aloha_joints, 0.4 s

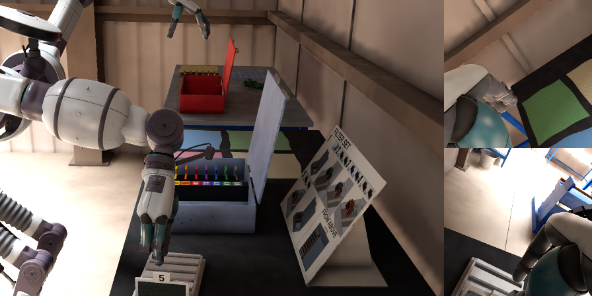R joints 2 115 17 75 -103 84 -78, 666 -848 985, 1 -3 -100, -21 -98 3, 5, tips 21 40 153, 24 76 155, 9 54 93. L joints 21 131 40 103 111 -67 39, 686 306 1282, 0 0 -100, -100 0 0, 119, tips 21 13 152, 30 -130 154, 6 -130 154. Torso joints 306. Base. Camera 745 -1747 1535, 4 94 -34, 100 -3 3
[0.361, 2.278, 0.691, 1.804, 1.932, -1.177, 0.678, 1.00, 0.021, 0.013, 0.152, 0.030, -0.130, 0.154, 0.006, -0.130, 0.154, 0.038, 2.014, 0.291, 1.308, -1.801, 1.467, -1.364, 0.04, 0.021, 0.040, 0.153, 0.024, 0.076, 0.155, 0.009, 0.054, 0.093, 0.306, 0.000, 0.000, 0.000]

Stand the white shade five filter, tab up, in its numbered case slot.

[0.361, 2.278, 0.691, 1.804, 1.932, -1.177, 0.678, 1.00, 0.021, 0.013, 0.152, 0.030, -0.130, 0.154, 0.006, -0.130, 0.154, 0.002, 2.020, 0.288, 1.306, -1.796, 1.458, -1.312, 0.04, 0.021, 0.040, 0.153, 0.023, 0.076, 0.155, 0.009, 0.054, 0.093, 0.306, 0.000, 0.000, 0.000]
